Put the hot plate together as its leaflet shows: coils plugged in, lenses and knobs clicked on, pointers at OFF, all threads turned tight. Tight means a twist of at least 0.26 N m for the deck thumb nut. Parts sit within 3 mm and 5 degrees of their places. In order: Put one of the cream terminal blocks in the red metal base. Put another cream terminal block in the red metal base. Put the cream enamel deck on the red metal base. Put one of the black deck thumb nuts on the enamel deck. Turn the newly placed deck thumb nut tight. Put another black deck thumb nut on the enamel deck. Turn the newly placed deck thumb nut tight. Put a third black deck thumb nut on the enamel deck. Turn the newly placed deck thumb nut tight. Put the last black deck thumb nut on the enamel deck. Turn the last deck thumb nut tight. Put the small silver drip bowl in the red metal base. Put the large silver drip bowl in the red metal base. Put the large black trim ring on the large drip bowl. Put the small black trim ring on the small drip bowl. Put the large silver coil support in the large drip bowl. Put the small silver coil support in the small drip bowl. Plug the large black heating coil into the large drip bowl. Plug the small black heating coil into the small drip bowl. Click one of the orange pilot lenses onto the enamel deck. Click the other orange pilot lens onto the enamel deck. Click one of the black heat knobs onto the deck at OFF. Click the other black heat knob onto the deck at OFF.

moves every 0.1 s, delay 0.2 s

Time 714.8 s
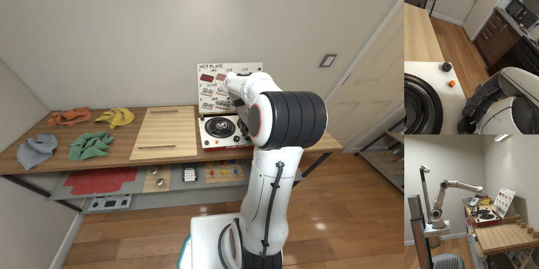C545 R563631379501600500575499434025t520542676i534589679m509588678r486561580l469559572e535538298 E495545

Rt503519495
hold
R500500499
R500504499t504520495
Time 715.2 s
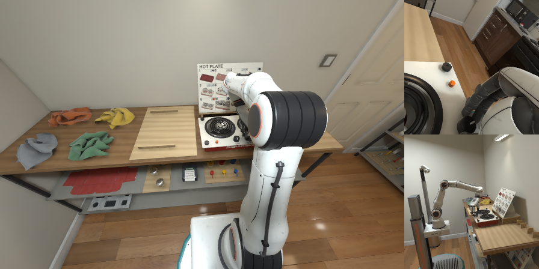C545 R563631379501600500575499434024t520542677i534588678m509588678r486561580l469559572e535538298 E495545

R501508499
R501507499
R501505499
R501500499
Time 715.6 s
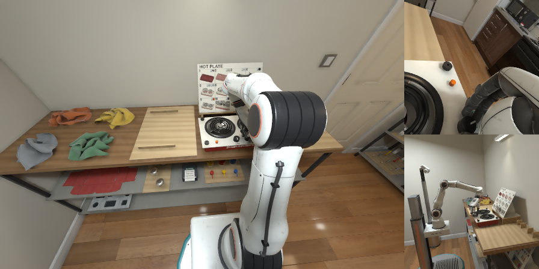C545 R563632379501600500575500434024t520542677i534588678m509588678r486561580l469559572e536538298 E495545

R501495499
R501495499
hold
hold
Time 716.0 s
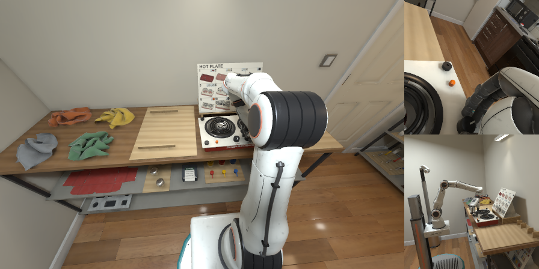C545 R563631379501600500575499434025t521543677i534588678m509589678r486561580l469559572e535538298 E495545

Rt502511497i499494498m500495498
Rt500501500i500499500m500499500
Rt500499500i500501500m500501500
Rt500499500i500502500m500502500
Rt500499500i500503500m500502500
Rt500498500i500503500m500503500
Rt501493500i500507500m500507500r500499502l501498503
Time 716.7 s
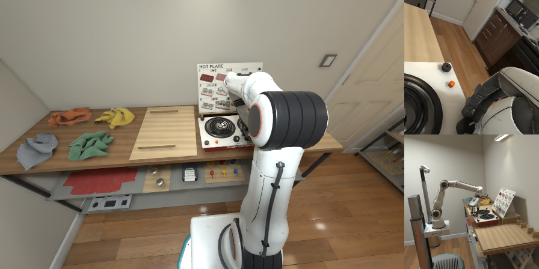C545 R563631379501600500575499434028t520540677i535590678m509590679r486561580l469559572e535538298 E495545

Rt501495499m500506499r500499505l501497508
Rt501498499i499504499r500498505l500499506
Rr500497509l500499503
R500494499i499500500r500498507l501500502
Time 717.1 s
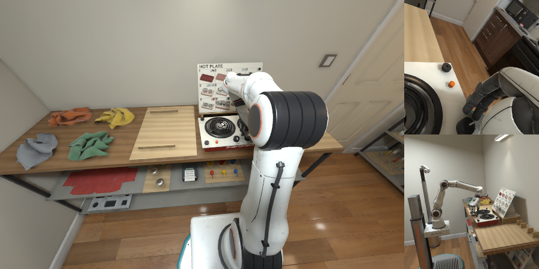C545 R563631379501600500575499434041t521535677i535597678m509597678r486560584l469556578e535538298 E495545

R500482499500499500500r500499507l501500502
R501474499500492500500t500494500i500506500m500506500r500500503l500501504
R503475498500481500500t500490500i500510500m500510500r500500502l500500502
R504480497500472500500i500508500m500508500l500500502
